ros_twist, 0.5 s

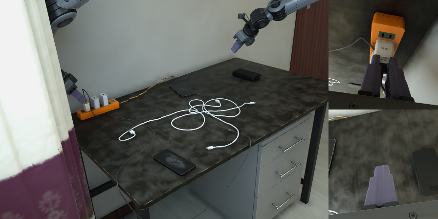R 429 -246 936, 61 21 -77, 33 -94 0, 0. L 392 504 838, 15 -52 -84, 96 28 0, 14. Base. Camera -894 501 1380, 86 -24 -45, -30 -95 -7

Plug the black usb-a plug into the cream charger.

right_twist: {linear: {x: 0.000, y: 0.000, z: 0.000}, angular: {x: 0.00, y: 0.00, z: 0.00}}
right_gripper: {position: 0.000}
left_twist: {linear: {x: -0.008, y: -0.003, z: -0.031}, angular: {x: 0.01, y: 0.04, z: -0.02}}
left_gripper: {position: 0.000}
cmd_vel: {linear: {x: 0.000, y: 0.000}, angular: {z: 0.000}}
